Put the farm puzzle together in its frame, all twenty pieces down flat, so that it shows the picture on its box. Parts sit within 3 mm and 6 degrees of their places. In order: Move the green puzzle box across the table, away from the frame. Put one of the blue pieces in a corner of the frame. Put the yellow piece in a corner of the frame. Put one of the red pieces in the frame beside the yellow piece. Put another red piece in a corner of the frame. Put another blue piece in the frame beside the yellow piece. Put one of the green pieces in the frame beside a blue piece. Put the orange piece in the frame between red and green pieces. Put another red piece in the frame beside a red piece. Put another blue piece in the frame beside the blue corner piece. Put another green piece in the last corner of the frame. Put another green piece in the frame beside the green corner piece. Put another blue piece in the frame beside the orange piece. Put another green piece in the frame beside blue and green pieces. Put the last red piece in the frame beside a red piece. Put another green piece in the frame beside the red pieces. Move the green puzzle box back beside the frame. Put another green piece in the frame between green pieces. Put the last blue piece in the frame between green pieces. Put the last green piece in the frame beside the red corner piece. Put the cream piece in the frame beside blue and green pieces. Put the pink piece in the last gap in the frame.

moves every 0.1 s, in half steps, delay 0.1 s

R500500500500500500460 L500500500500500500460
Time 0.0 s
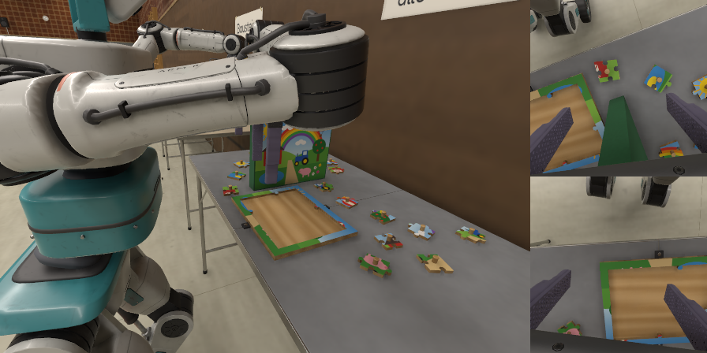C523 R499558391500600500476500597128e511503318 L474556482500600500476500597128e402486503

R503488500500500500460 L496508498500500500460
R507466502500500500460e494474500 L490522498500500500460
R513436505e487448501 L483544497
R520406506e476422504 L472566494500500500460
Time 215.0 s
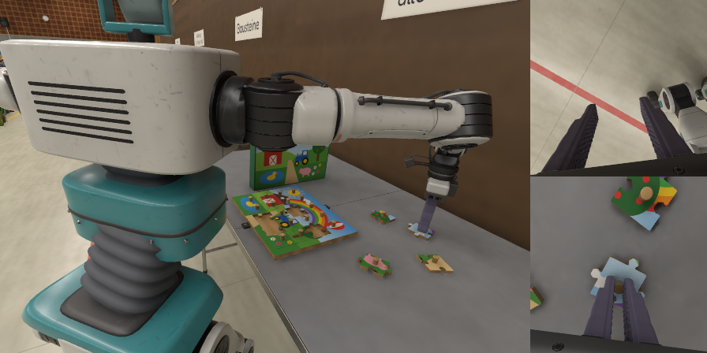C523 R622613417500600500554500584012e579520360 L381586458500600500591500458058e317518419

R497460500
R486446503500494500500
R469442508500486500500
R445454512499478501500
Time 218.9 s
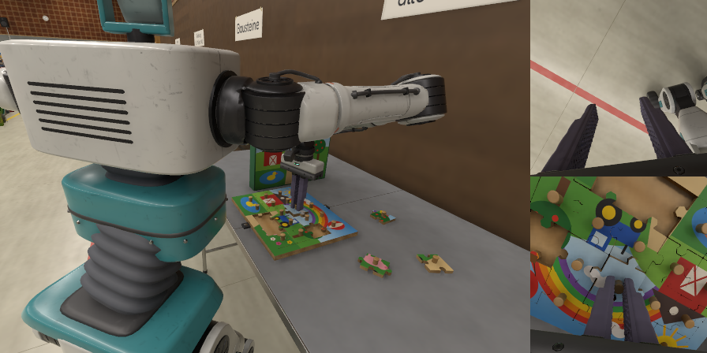C523 R529609436500600500428500569012e573515382 L381586458500600500591500458058e317518419

hold
hold
R500500500
hold
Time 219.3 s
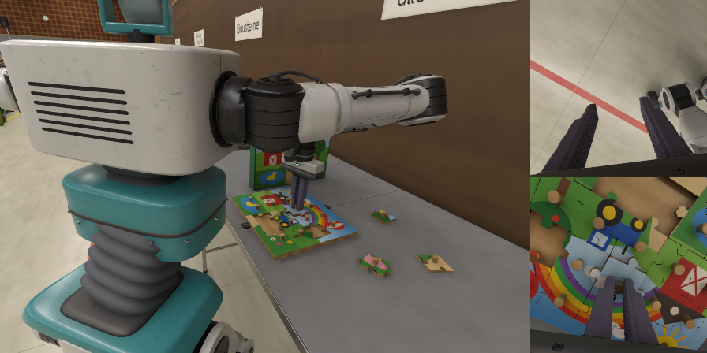C523 R529610436499600501428499569012e573515381 L381586458500600500591500458058e317518419

hold
R500502500
R500504500
R500506500
R500506500
R500508500
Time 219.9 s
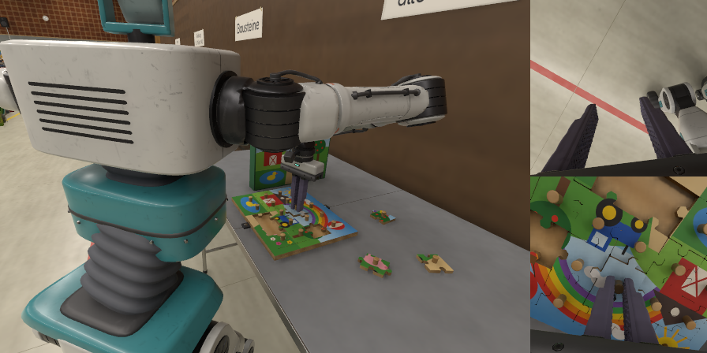C523 R529610436500600501428499569012e573515382 L381586458500600500591500458058e317518419

R499508499
R501508499
R500506500
R500506500499498499500
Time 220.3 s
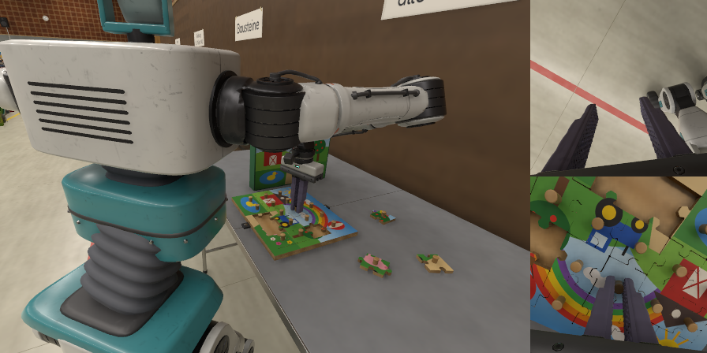C523 R529611436500600501428499569012e573516382 L381586458500600500591500458058e317518419

hold
R501508499500500500500
hold
R499506499
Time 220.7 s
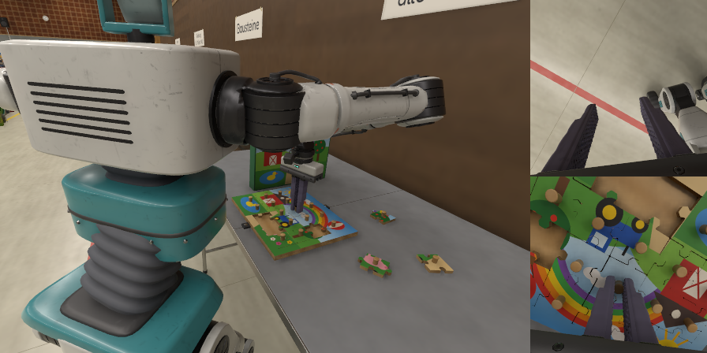C523 R529611436500600501427499569012e573516382 L381586458500600500591500458058e317518419

hold
R500506500
hold
R501506501
hold
R503508500
R504506499
hold
R504508496
hold
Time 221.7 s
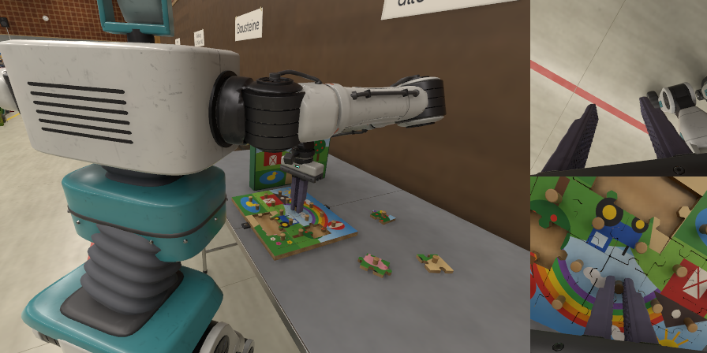C523 R529611436500600501427499569012e573516382 L381586458500600500591500458058e317518419

R502506496
R500508494
hold
R499508493
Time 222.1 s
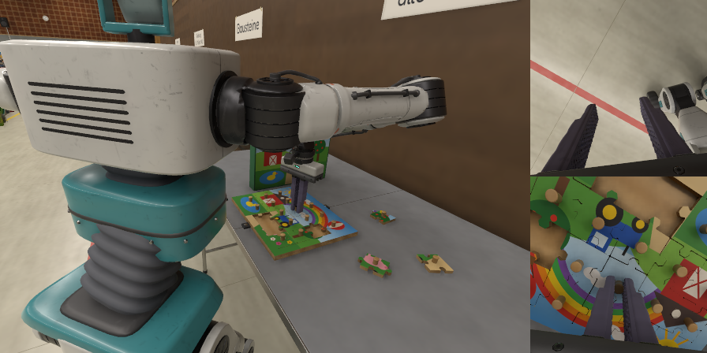C523 R529611436500600502427499569012e573516381 L381586458500600500591500458058e317518419

R497508494
R496508496
R496508498
hold
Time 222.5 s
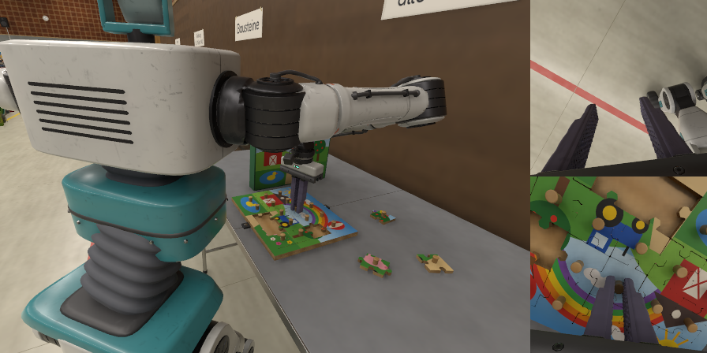C523 R529611436500600501427499569012e573516382 L381586458500600500591500458058e317518419

R496508501
R497506503
R498506504
R501506504
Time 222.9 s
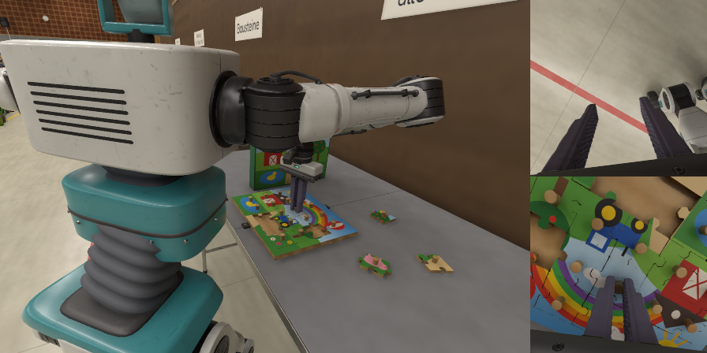C523 R528611436500600501427500569012e573516382 L381586458500600500591500458058e317518419

R503506506
R506506506
R507506504
R510506504
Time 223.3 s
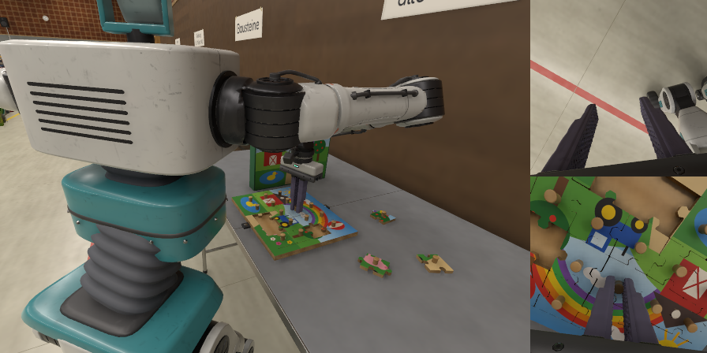C523 R529611436500600500427500569012e573516382 L381586458500600500591500458058e317518419

hold
R511506503
R513506502
R513506499
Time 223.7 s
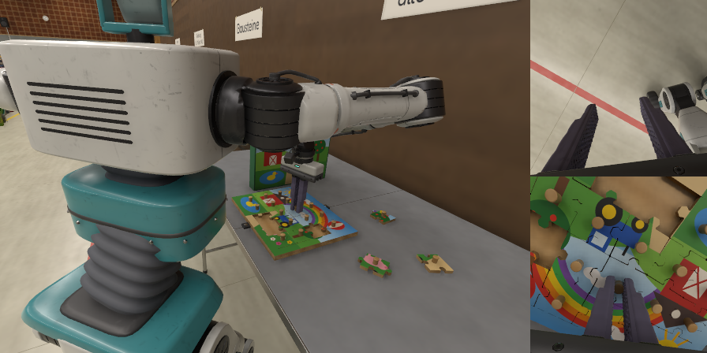C523 R529611436499600500427499569012e573516382 L381586458500600500591500458058e317518419

R513506499
R513506499
R511508497
R507508496500500497500
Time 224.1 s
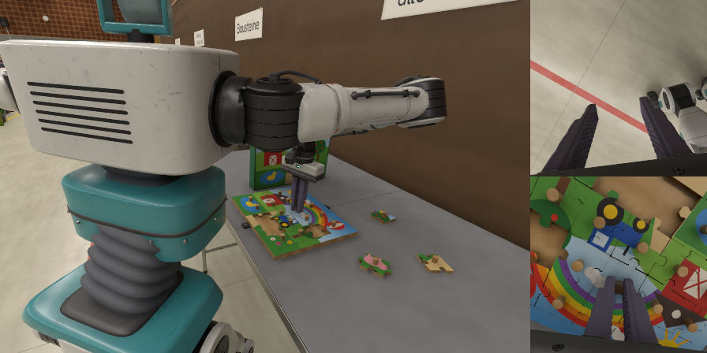C523 R529611436499600501427498568012e574516381 L381586458500600500591500458058e317518419

R504508496
R500508497
hold
R499508499
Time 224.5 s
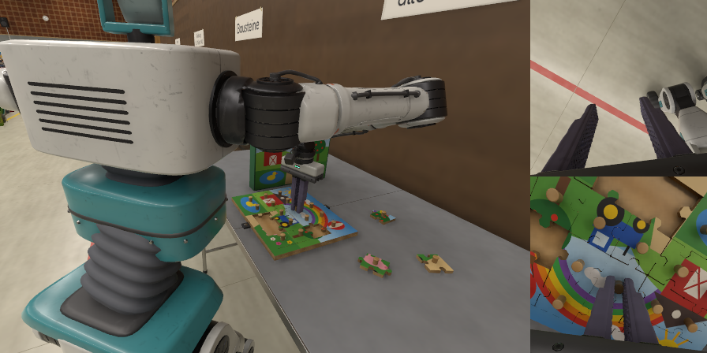C523 R529611436500600501427499568012e573516381 L381586458500600500591500458058e317518419

hold
hold
R497506497
hold
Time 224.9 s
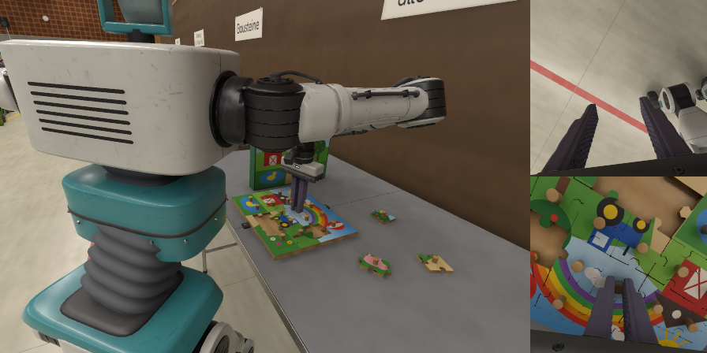C523 R529611436500600501427499568012e573516382 L381586458500600500591500458058e317518419

R497506497
R496506496
R494508497
R494508497
R494506497
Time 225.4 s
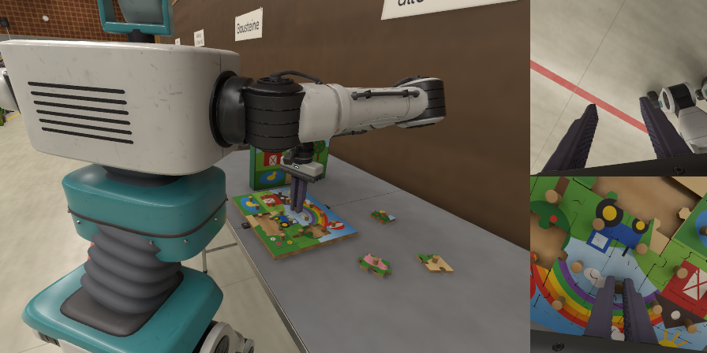C523 R528611436500600501427499568012e573516382 L381586458500600500591500458058e317518419

R494506497499498501500
R494508497
R493506498
R493506501
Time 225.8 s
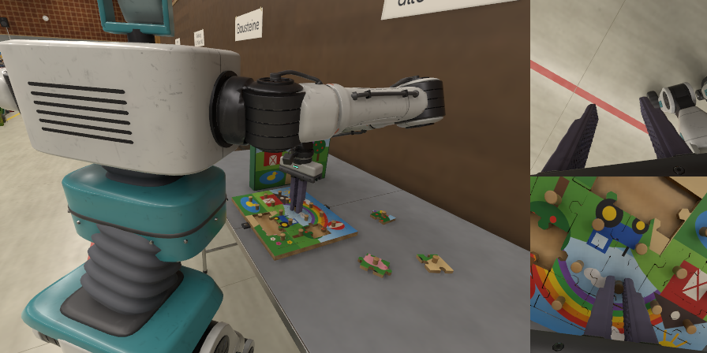C523 R528611436500600501427500568012e573516382 L381586458500600500591500458058e317518419

R491506503
R490506504
R490506507
R490506510
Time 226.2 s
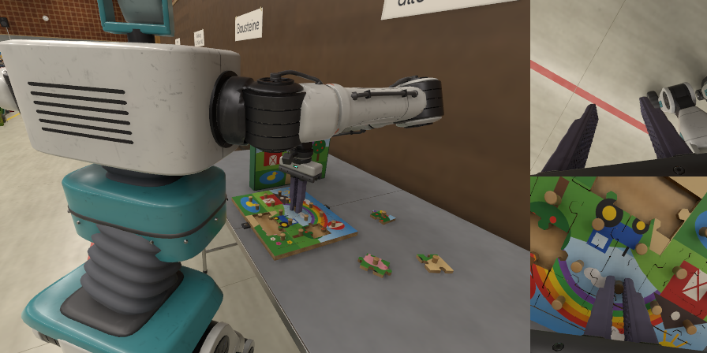C523 R528611436501600500427501568012e573516383 L381586458500600500591500458058e317518419

R491506508
R497506506501500501500
R500506503500500500500
R500508503
R499500501
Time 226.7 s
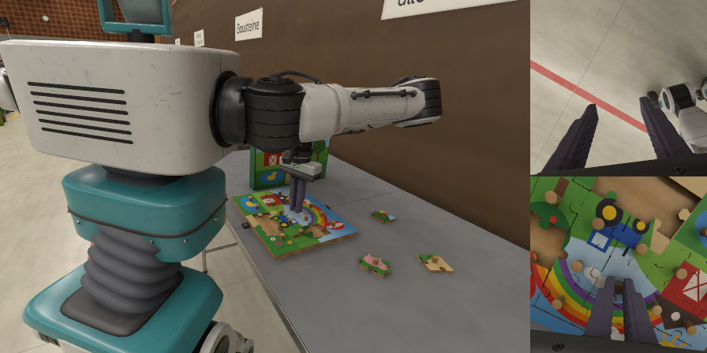C523 R528611436501600499427501568012e572516383 L381586458500600500591500458058e317518419

hold
hold
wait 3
R499500501500500500518
hold
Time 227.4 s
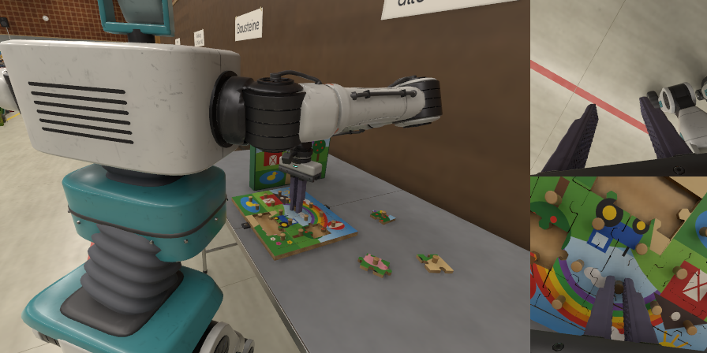C523 R528611436501600499427501568012e572516383 L381586458500600500591500458058e317518419

hold
hold
hold
R501500499
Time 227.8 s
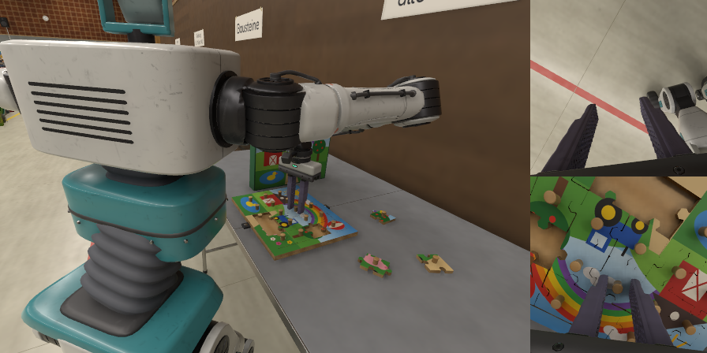C523 R528611436501600499427501568030e572516384 L381586458500600500591500458058e317518419

hold
hold
hold
R500474500
R503450500500500500528
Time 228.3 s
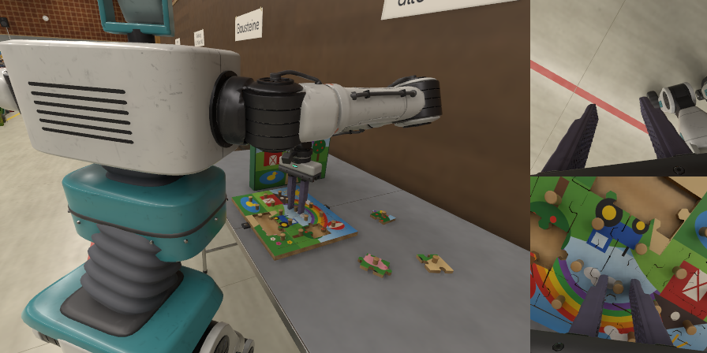C523 R528611436501600499427501568030e573515383 L381586458500600500591500458058e317518419

R517446500500502500500
R534454501500506500500
R559468501500512500500
R583482500500518500500
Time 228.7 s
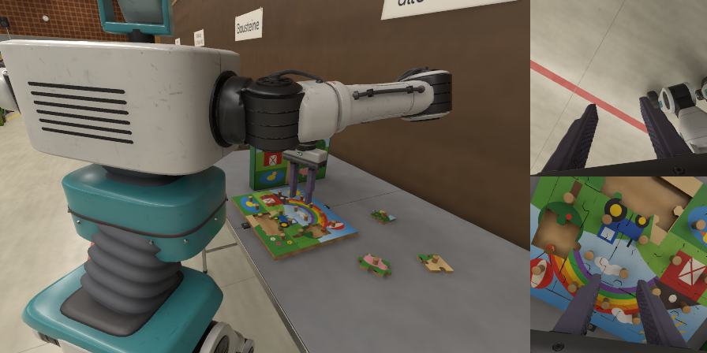C523 R533599436501600500429501571058e575512376 L381586458500600500591500458058e317518419

R606492501500522500500
R620498501500524500500e512504455
R624500500500524500500e508498465
R624500500500524500500
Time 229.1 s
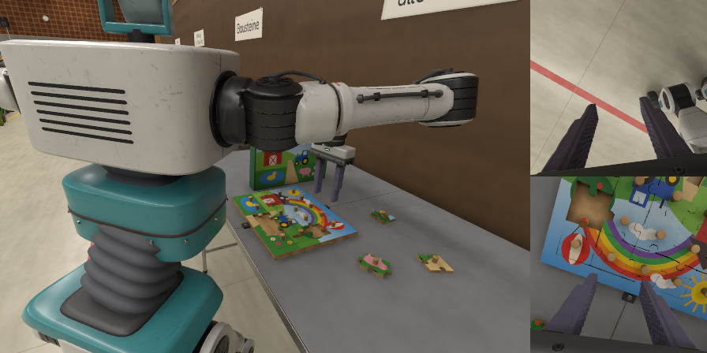C523 R558598437500600500442501582058e578512366 L381586458500600500591500458058e317518419

R624502503500524500500
R623504501501524499500
R612506501501522499500
R600508501500520497500
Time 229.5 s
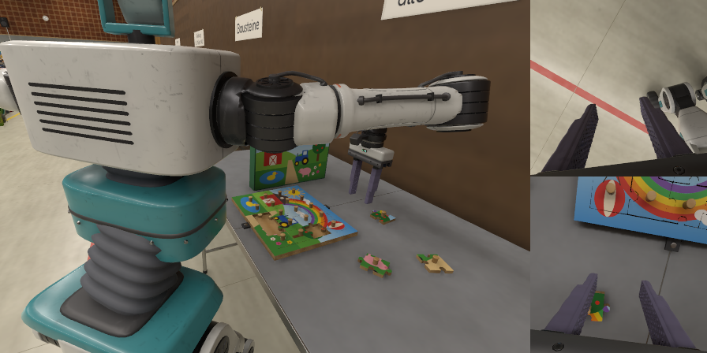C523 R585598437499600500459500591058e579514364 L381586458500600500591500458058e317518419

R581510503500516497500
R561514503501512499500
R540514501501508499500
R524512502500506497500
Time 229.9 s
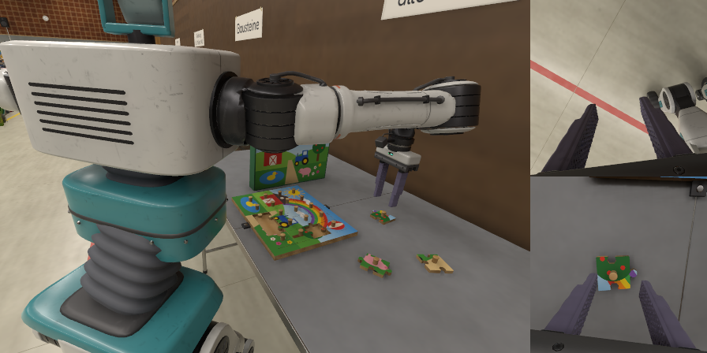C523 R602601437499600500469499595058e578516368 L381586458500600500591500458058e317518419

hold
R503502500
hold
hold
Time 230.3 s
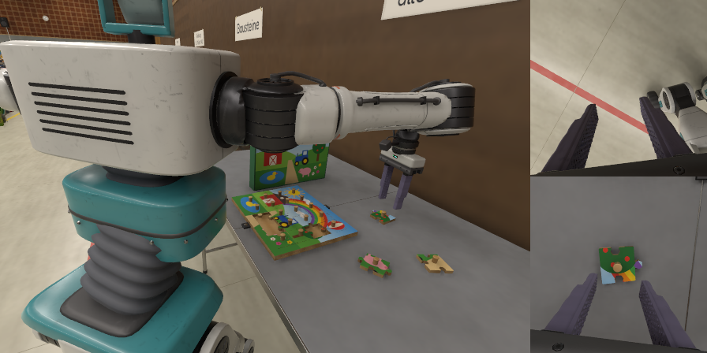C523 R604602437500600500471500596058e578517369 L381586458500600500591500458058e317518419

R492512497500500500467
R486526494
R486534491
R487534493
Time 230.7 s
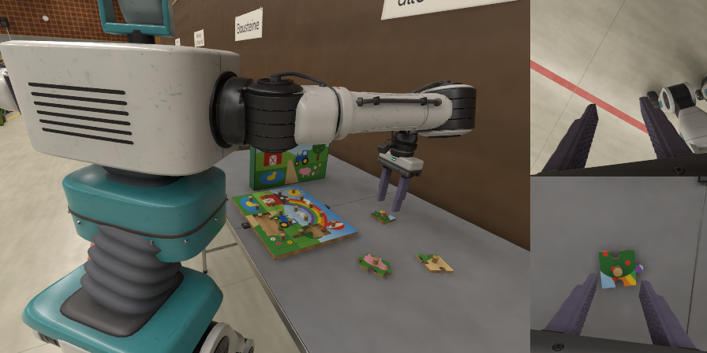C523 R602606436500600500471500596044e578518368 L381586458500600500591500458058e317518419

R489530494e501502501
R494524497
R499516501
R500512500
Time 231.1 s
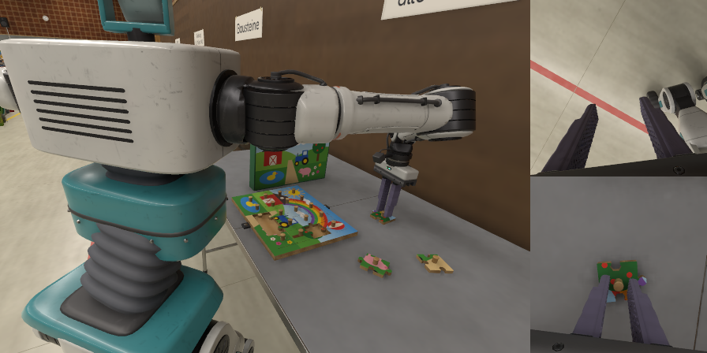C523 R600612435500600500471500596025e578519368 L381586458500600500591500458058e317518419

hold
hold
R500498500500500500475
hold
hold
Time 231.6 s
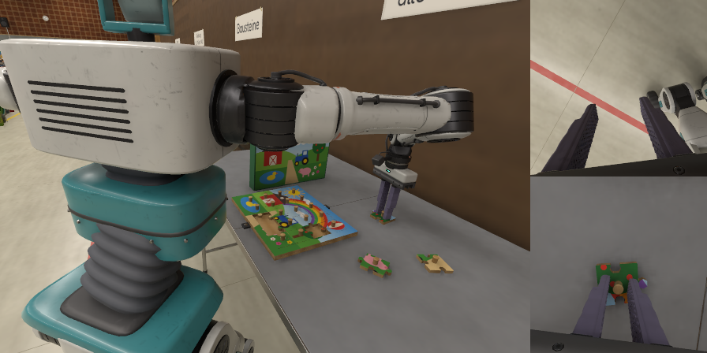C523 R600613435500600500471500596025e578519368 L381586458500600500591500458058e317518419

hold
hold
hold
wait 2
R500482500
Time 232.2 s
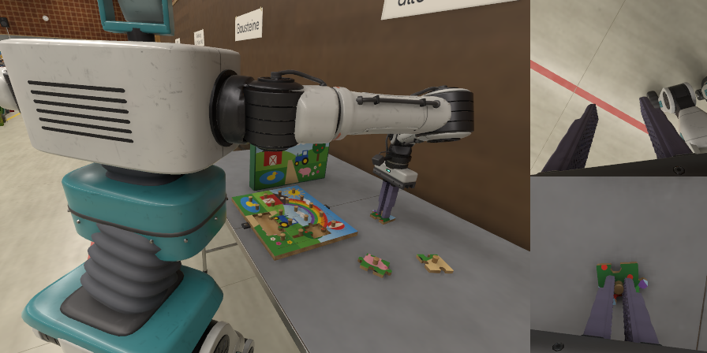C523 R600613435500600500471500596012e578519368 L381586458500600500591500458058e317518419

R499462499
R487450493
R472450488
R454460481
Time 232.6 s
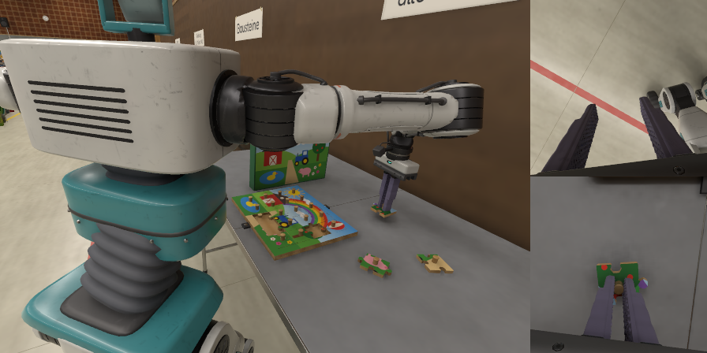C523 R597603434501600501471500596012e579516363 L381586458500600500591500458058e317518419

R433474473499502501500
R417488466499504501500
R407496461
R402500458500502503500
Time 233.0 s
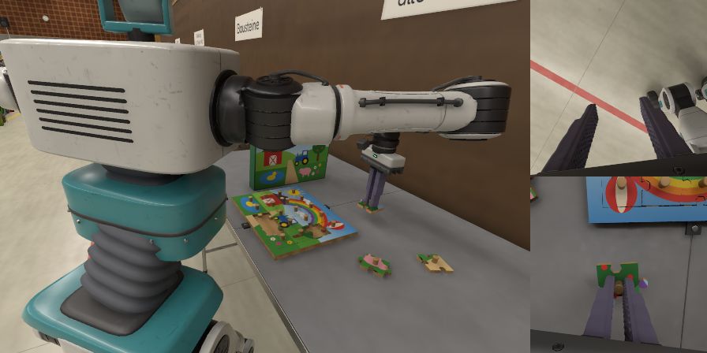C523 R580599427501600500473500596012e580515353 L381586458500600500591500458058e317518419

R401500457500504503500
R401502457
R402506458499504501500
R412508463
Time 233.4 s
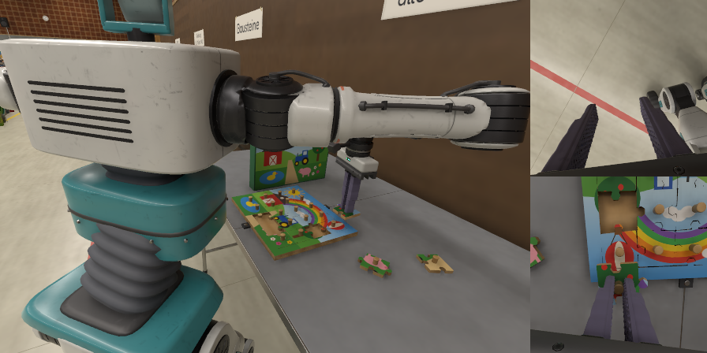C523 R558600417501600501475499597012e580516347 L381586458500600500591500458058e317518419

R423510466499502501500
R437514472e500496506 Le500502500
R451516481500502503500
R468514487
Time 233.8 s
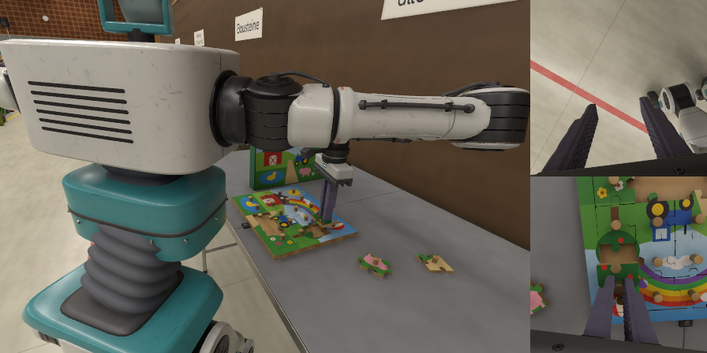C523 R543602411500600501477499597012e580516347 L381586458500600500591500458058e317518419

R480512491
R490516496
R497522500
R501520501
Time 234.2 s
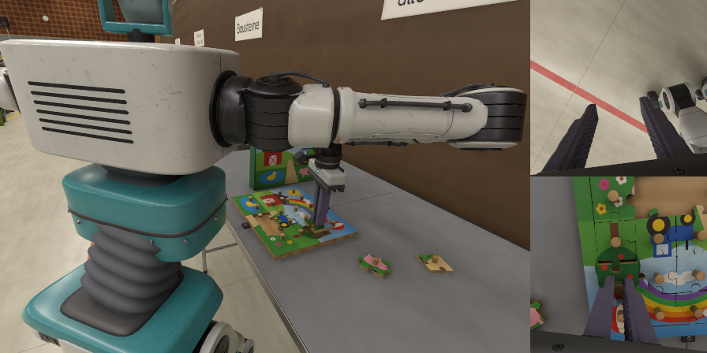C523 R541606410500600500477500597012e580517349 L381586458500600500591500458058e317518419

R500512500
R500504500
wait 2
R500502500
hold
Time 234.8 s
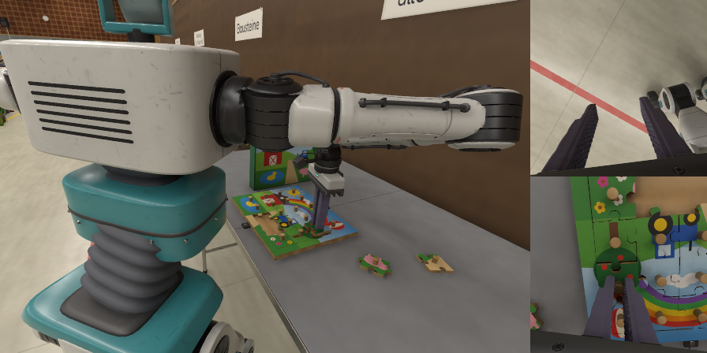C523 R541608410500600500477499597012e580518349 L381586458500600500591500458058e317518419

R499504499
R499506499
R500508500
R500510500
